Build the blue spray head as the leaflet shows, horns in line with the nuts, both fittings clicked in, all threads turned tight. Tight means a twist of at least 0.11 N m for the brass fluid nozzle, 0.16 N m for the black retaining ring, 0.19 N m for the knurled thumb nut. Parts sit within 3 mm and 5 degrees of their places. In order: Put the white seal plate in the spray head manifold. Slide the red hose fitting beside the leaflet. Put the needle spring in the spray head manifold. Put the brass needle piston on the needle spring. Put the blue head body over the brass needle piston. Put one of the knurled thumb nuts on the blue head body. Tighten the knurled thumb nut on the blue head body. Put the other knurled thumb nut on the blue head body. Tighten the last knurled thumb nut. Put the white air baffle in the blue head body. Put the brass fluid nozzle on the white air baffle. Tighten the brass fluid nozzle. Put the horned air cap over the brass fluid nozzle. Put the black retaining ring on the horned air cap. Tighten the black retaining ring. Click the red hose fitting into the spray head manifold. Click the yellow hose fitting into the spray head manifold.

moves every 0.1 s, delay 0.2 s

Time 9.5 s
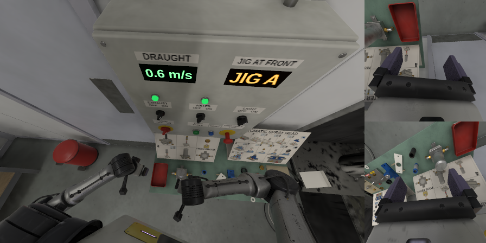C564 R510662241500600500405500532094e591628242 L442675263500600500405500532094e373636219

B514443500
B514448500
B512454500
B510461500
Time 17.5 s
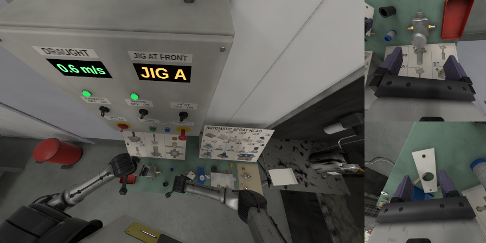C564 R507722250513599498430511570060e574646232 L444673270500600500405500531094e375633225

R500517500
R500514501
R501509501
R500505500
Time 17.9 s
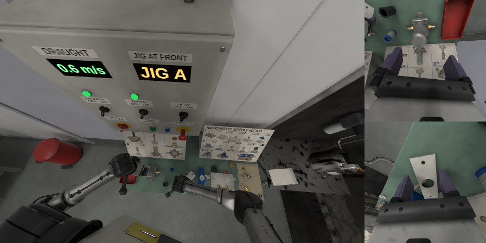C564 R507729250515599497430513570060e571648230 L444673269500600500405500531094e375633225

hold
hold
R499501499500500499474
hold
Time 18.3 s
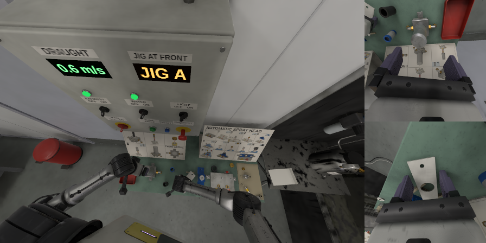C564 R507731250515599497430512570060e569648230 L444673270500600500405500531094e375633225

hold
hold
hold
hold
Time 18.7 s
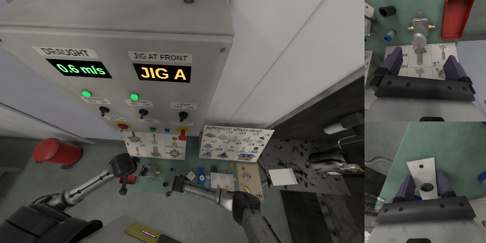C564 R507731250515599498430512571048e569648230 L444673270500600500405500531094e375633225

hold
hold
R501494500
R501485500e508495505
R502473501500501501500e514493507
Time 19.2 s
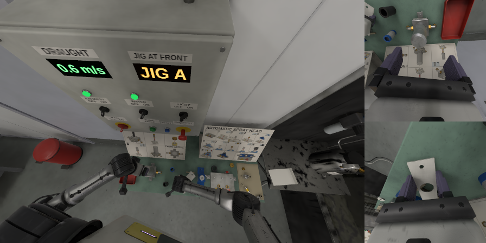C564 R507731250515599497430513570045e569648230 L444673270500600500405500531094e375633225

R507464502500503501500
R519464504500507501500
R531469505500512502500
R543478507501518503500e544486487
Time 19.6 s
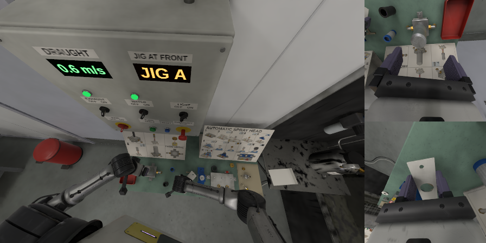C564 R508721250514599497431512572045e575646232 L444673270500600500405500531094e375633225

R551486508501521503500e547484482
R556492509501523503500e546484477
R556496509502523503500e543483475
R556499509503523503500e539482474
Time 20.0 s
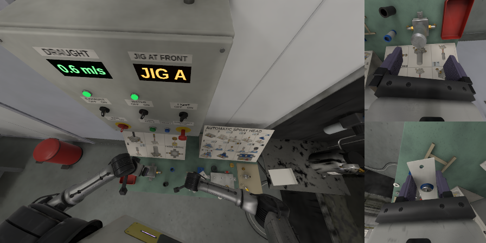C564 R520714246510599495450509586045e588643220 L440676263500600500405500532094e371636220

R555502509503523503500e534482474
R554508509503523503500e527485476
R551513509503521502500e521487479
R541516507503516502500e513492485
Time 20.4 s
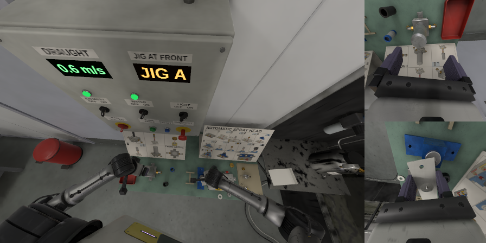C564 R547710257503600496480504598045e609634216 L444673270500600500405500531094e375633225

R528516505502511501500
R514513502501506500500
R505508501
R501504500500501500500
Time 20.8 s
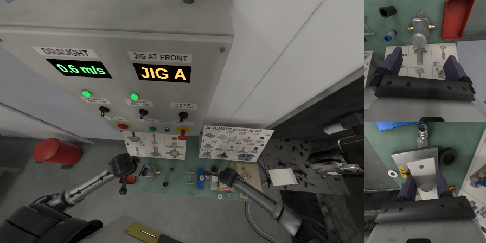C564 R565716260500600499505501600045e615630210 L444673269500600500405500531094e375633225

hold
hold
hold
R499501500
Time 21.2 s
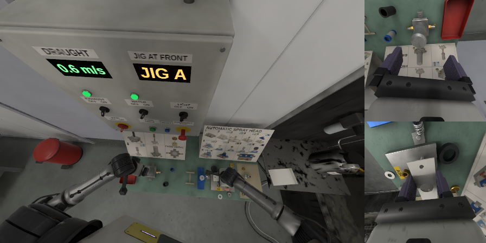C564 R566719260500600500507500600045e614630209 L444673269500600500405500531094e375633225

R499503500500499500500
R500504500
R500505500
R500505500
R500506500
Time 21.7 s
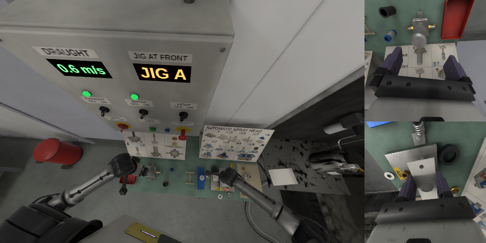C564 R566720260500600500506500600045e614631209 L444673270500600500405500531094e375633225

R500506500
R500505500
R500505500
R500505500
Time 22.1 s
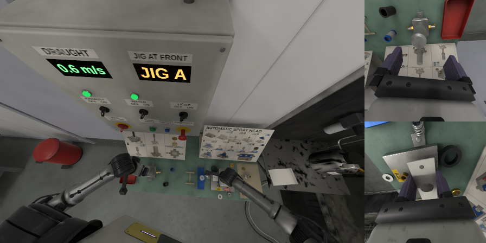C564 R566722260500600500506500600045e613632210 L444673269500600500405500531094e375633225

R500505500
R500505500
R500506500
R500506500
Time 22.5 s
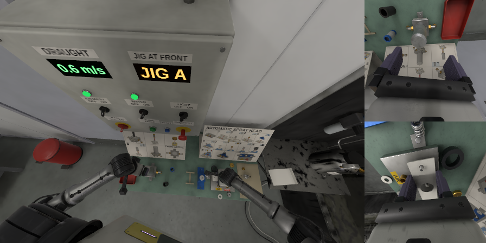C564 R566724260500600500506500600045e612633210 L444673269500600500405500531094e375633225

R500505500
R500505500
R500504500
hold
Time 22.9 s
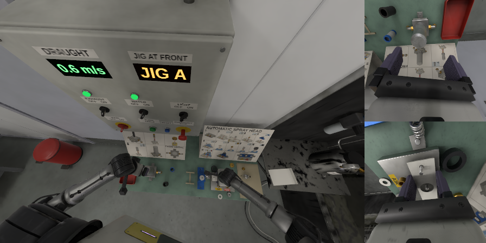C564 R566727260500600500506500600045e610634210 L444673269500600500405500531094e375633225

hold
R500500500500500500510
R500500500500500500503
hold
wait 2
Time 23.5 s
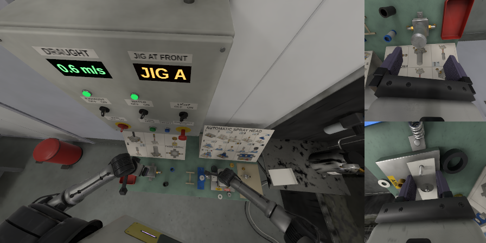C564 R566728260500600500506500600045e610634210 L444673269500600500405500531094e375633225

hold
hold
hold
R500494500500499500500
R501488501500497500500
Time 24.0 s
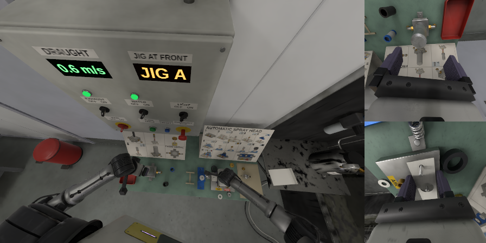C564 R566728260500600500506500600048e610634210 L444673269500600500405500531094e375633225

R506483504500488500500e512487505
R510481507500477500500e515483510
R514485511500463500500e515480515
R518491512500452500497e513480519
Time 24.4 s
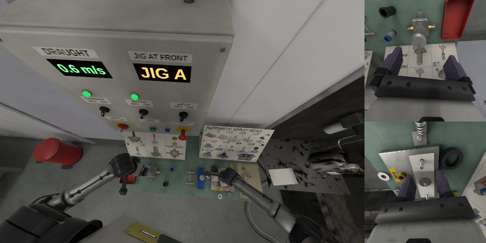C564 R567722261500600500494500600048e613632211 L444673269500600500405500531094e375633225

R520495514500447500500e512480521
R521497515500446500500e510481521
R520501515500447500500e506484521
R519506514500449500500e501487520
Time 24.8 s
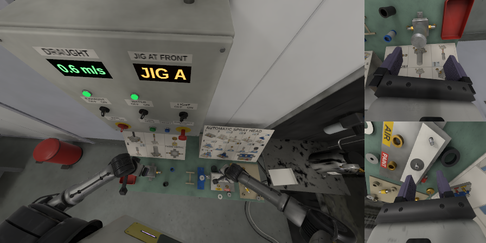C564 R571721259500600500433500574047e614626210 L440676263500600500405500532094e371636220

R515513511500459500500e496494517
R511516507500470500500
R505514503500484500500
R502509501500494500500
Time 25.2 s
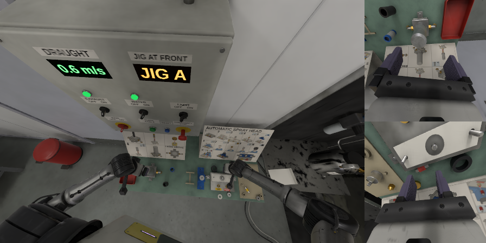C564 R578725265500600500402500518045e615621219 L440676263500600500405500532094e371636220

hold
hold
hold
R500500500
